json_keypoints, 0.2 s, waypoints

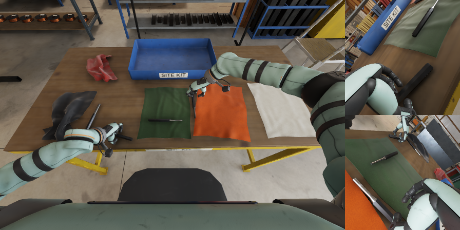R 512 -110 46, 0 0 -100, -2 100 0, 13, tips 14 21 91, 15 57 92, 6 36 62. L 324 242 0, 0 0 -100, -96 27 0, 16, tips 14 -20 91, 14 -59 91, 5 -36 63. Base. Head 0 55. Camera 98 1 557, 52 0 -86, 0 -100 0
{"right": {"points": [512.0, -110.6, 165.8, 512.0, -126.4, 45.7, 511.5, -93.8, 45.9], "thumb": [14.4, 21.5, 90.8], "index": [14.5, 57.2, 91.6], "middle": [5.5, 36.1, 62.2]}, "left": {"points": [324.0, 242.2, 120.1, 306.9, 247.2, 0.1, 341.1, 237.4, 0.1], "thumb": [13.6, -19.7, 90.9], "index": [14.1, -59.3, 91.1], "middle": [4.9, -36.4, 62.5]}, "base": [0.0, 0.0, 0.000], "head": [0.000, 0.959]}

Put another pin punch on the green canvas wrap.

{"right": {"points": [511.9, -111.0, 148.0, 512.1, -126.9, 27.9, 511.5, -94.3, 28.0], "thumb": [14.0, 21.7, 90.8], "middle": [5.5, 36.6, 61.7]}, "left": {"points": [324.2, 242.1, 120.1, 307.1, 247.0, 0.1, 341.2, 237.3, 0.1], "thumb": [13.7, -19.6, 90.9], "index": [14.0, -59.2, 91.5], "middle": [4.9, -36.5, 62.5]}, "base": [0.0, 0.2, 0.000]}
